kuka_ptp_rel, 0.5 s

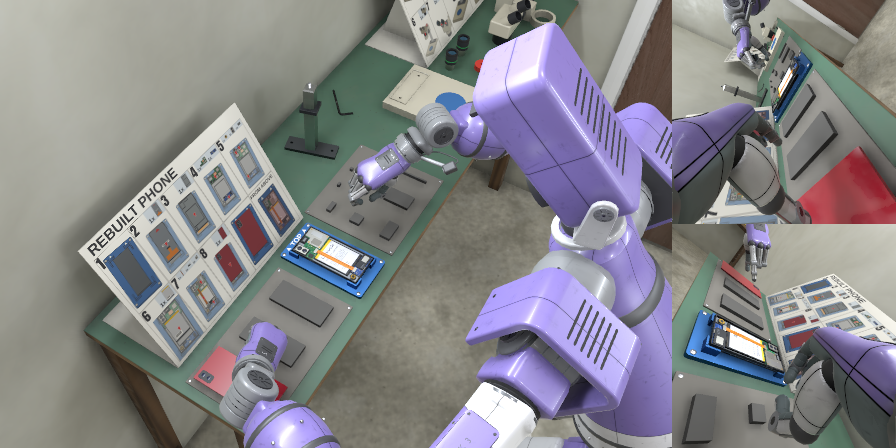R joints 60 45 -34 116 66 -57 -22, 509 -95 67, 28 16 -95, 41 87 27, 8, tips 18 30 106, 18 63 108, 6 44 74, -10 40 66. L joints 57 79 -41 102 122 -43 -97, 497 305 59, 51 -9 -86, -7 99 -15, 58, tips 15 3 125, 15 -97 126, 6 -44 74, -10 -40 66. Torso joints 408. Base. Camera 87 708 1159, 32 -52 -79, -85 -53 0

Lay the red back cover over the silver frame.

R: PTP_REL {A1 -28.03, A2 11.50, A3 17.62, A4 14.98, A5 -17.86, A6 17.71, A7 18.65}
R: GRIP(8.6)
L: PTP_REL {A1 -1.29, A2 2.43, A3 0.93, A4 -2.84, A5 0.03, A6 -4.26, A7 -9.10}
L: GRIP(58.3)
